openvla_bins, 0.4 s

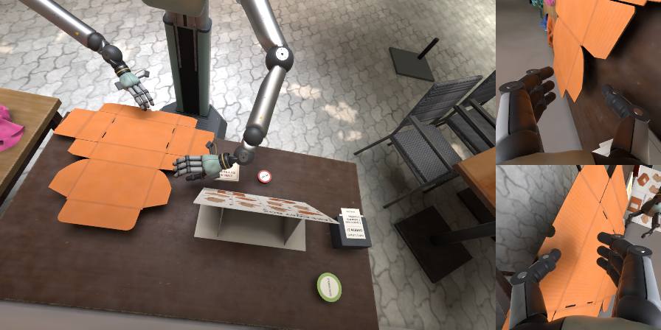R -460 -264 1039, 46 84 30, 52 2 -85, 57, tips 0 -37 145, 23 37 147, 0 38 147, -23 38 147. L -235 33 855, -95 29 11, 22 39 89, 75, tips 0 47 145, 23 -46 147, 0 -46 146, -23 -45 147. Base. Camera 883, 16 -46 -87

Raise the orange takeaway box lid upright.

126 130 133 128 128 128 61 128 142 125 128 121 127 128 121 127 128 121 127 120 136 131 127 112 130 152 128 128 128 128 128 128 128 128 128 128 128 128 128 128 128
